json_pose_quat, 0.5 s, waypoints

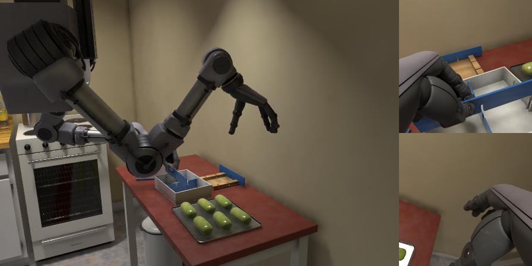R 549 -84 337, 0 -1 -100, 100 1 0, 96, tips 15 -12 123, 26 105 124, 5 106 125, -16 106 122, -40 102 103. L 350 304 96, 25 -39 -89, -94 -32 -12, 0, tips 15 -39 123, 21 -51 125, 5 -51 124, -12 -42 56, -28 -39 51. Base. Camera 238 -982 553, 17 96 -23, 98 -18 -2
{"right": {"position": [0.549, -0.084, 0.337], "rotation": [0.006, 0.704, 0.710, -0.004], "gripper": 0.096, "thumb": [0.015, -0.012, 0.123], "index": [0.026, 0.105, 0.124], "middle": [0.005, 0.106, 0.125], "ring": [-0.016, 0.106, 0.122], "little": [-0.040, 0.102, 0.103]}, "left": {"position": [0.350, 0.304, 0.096], "rotation": [0.085, 0.781, -0.577, 0.224], "gripper": 0.000, "thumb": [0.015, -0.039, 0.123], "index": [0.021, -0.051, 0.125], "middle": [0.005, -0.051, 0.124], "ring": [-0.012, -0.042, 0.056], "little": [-0.028, -0.039, 0.051]}, "base": [0.000, 0.000, 0.000]}

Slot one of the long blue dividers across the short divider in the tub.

{"left": {"position": [0.351, 0.305, 0.086], "rotation": [0.098, 0.781, -0.572, 0.229], "thumb": [0.018, -0.063, 0.113], "index": [0.020, -0.037, 0.118], "middle": [0.005, -0.041, 0.119], "little": [-0.027, -0.039, 0.051]}}
